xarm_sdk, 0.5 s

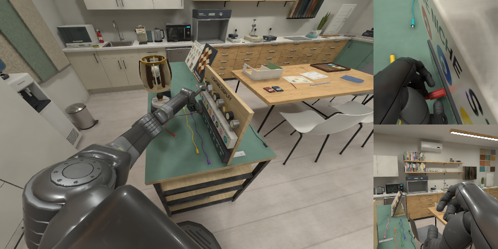R 385 -332 452, 38 79 -49, 78 1 62, 15, tips 17 25 107, 17 68 108, 6 43 75, -10 40 66, -22 39 60. L 681 370 60, 18 -47 -86, -66 -71 25, 15, tips 17 -26 107, 17 -68 107, 6 -44 72, -10 -40 64, -22 -40 57. Base. Head 35 44. Camera 61 46 609, 59 41 -69, 57 -82 0
right.set_servo_cartesian([385.3, -332.4, 452.3, 128.2, -38.0, 128.7])
right.set_gripper_position(137)
right.move_thumb(17.2, 25.4, 106.5)
right.move_index(17.2, 68.5, 107.6)
right.move_middle(6.4, 43.4, 74.7)
right.move_ring(-9.8, 40.2, 66.2)
right.move_little(-21.7, 39.0, 59.8)
left.set_servo_cartesian([681.4, 370.0, 59.6, 164.1, -26.1, -35.7])
left.set_gripper_position(132)
left.move_thumb(17.0, -26.2, 106.9)
left.move_index(17.1, -68.4, 107.5)
left.move_middle(6.4, -43.8, 72.4)
left.move_ring(-10.1, -40.4, 63.6)
left.move_little(-21.8, -39.7, 57.5)
base.move(0.0, 0.0, 0.0)
head.move(34.8, 43.6)

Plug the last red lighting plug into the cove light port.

right.set_servo_cartesian([385.5, -332.2, 452.2, 128.3, -37.9, 128.6])
right.set_gripper_position(135)
right.move_thumb(17.3, 25.4, 106.5)
right.move_index(17.2, 68.6, 107.7)
right.move_middle(6.2, 43.6, 75.2)
right.move_ring(-9.9, 40.3, 66.7)
right.move_little(-21.3, 39.0, 59.0)
left.set_servo_cartesian([671.5, 377.8, 82.3, 165.8, -26.7, -41.2])
left.set_gripper_position(133)
left.move_thumb(17.1, -26.2, 106.8)
left.move_index(17.2, -69.1, 107.7)
left.move_middle(6.4, -43.9, 74.5)
left.move_ring(-10.1, -40.4, 65.6)
left.move_little(-21.0, -38.7, 59.7)
base.move(0.0, 0.1, 0.0)
head.move(34.8, 43.5)
